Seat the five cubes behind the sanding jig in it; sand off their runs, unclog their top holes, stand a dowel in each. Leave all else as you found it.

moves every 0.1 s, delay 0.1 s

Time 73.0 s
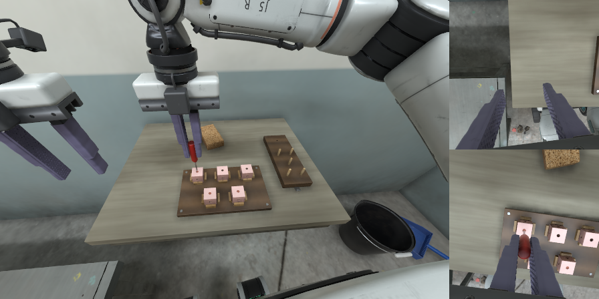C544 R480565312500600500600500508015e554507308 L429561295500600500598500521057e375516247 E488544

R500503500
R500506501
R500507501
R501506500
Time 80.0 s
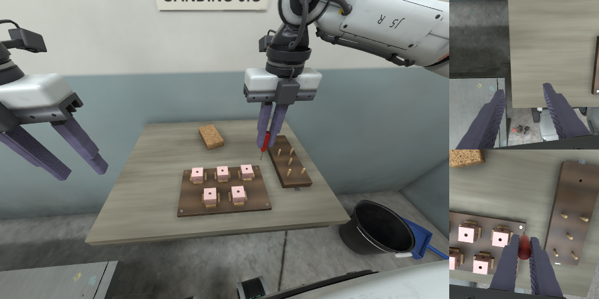C544 R526566324499600499600501508016e595515301 L429561295500600500598500521057e375516247 E488544

R530507542
R530507542
R529506541
R524505533
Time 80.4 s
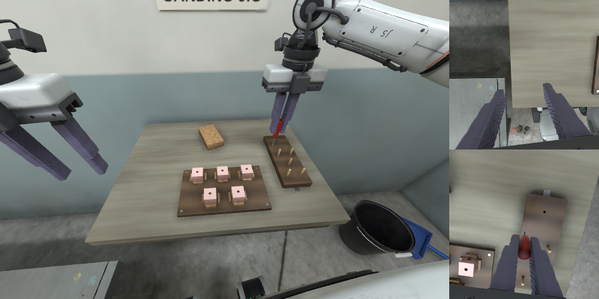C544 R539569342499600499600501509016e599520300 L429561295500600500598500521057e375516247 E488544

R517504524
R508502513
hold
hold
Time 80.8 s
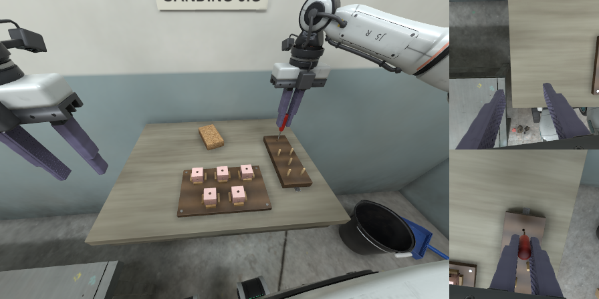C544 R546571351500600500600501508016e599521301 L429561295500600500598500521057e375516247 E488544

hold
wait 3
R499499501
hold
hold
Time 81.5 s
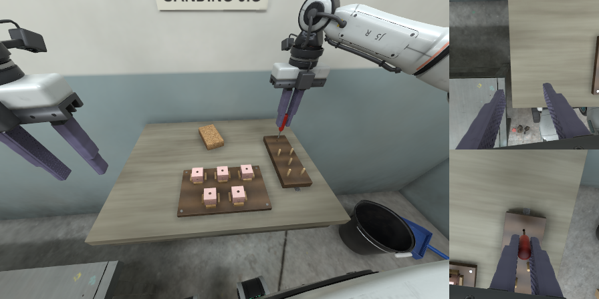C544 R545570351500600500600500509016e599521301 L429561295500600500598500521057e375516247 E488544

hold
R500504500
R499507500
R499508500
R500507500
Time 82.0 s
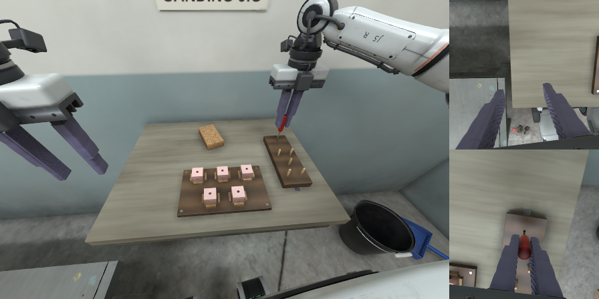C544 R545572351500600500600500509016e599522301 L429561295500600500598500521057e375516247 E488544

R501507500
R501509500e502501499
R500511501e500500500
R500513501
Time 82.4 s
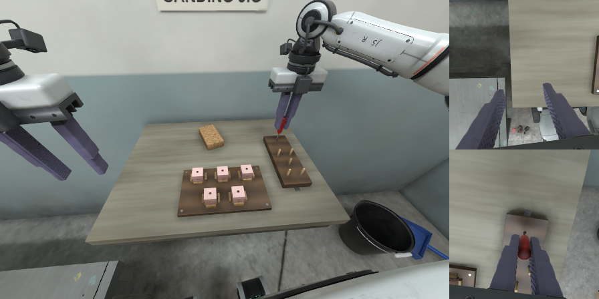C544 R545573351499600501600501509016e599522301 L429561295500600500598500521057e375516247 E488544

hold
hold
R501507500
R501501500
R501496500
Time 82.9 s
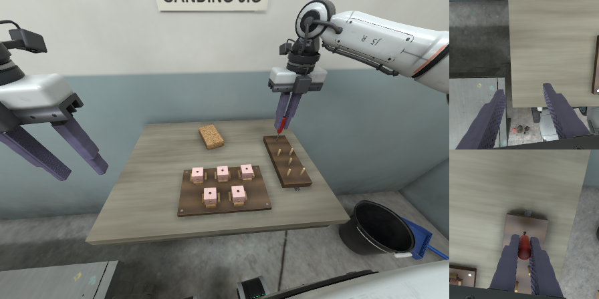C544 R545573352500600501600500509016e599521301 L429561295500600500598500521057e375516247 E488544

R500492500
R499493500
hold
hold
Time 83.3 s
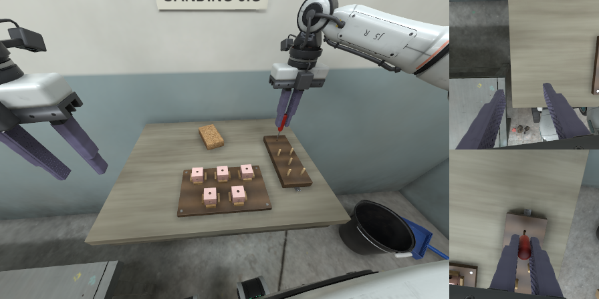C544 R545571351500600500600500508016e598520301 L429561295500600500598500521057e375516247 E488544

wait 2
R501503500
R501506500
R500507500
R500506500
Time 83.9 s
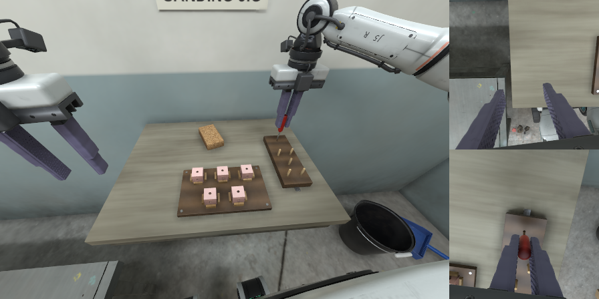C544 R545572351500600500600500509016e599521301 L429561295500600500598500521057e375516247 E488544

R500507500
R500507500
R500507500
R500505500
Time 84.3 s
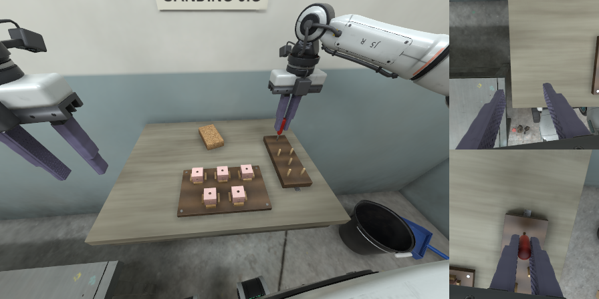C544 R545575351500600500600500509016e599522301 L429561295500600500598500521057e375516247 E488544

R500503500
hold
hold
hold
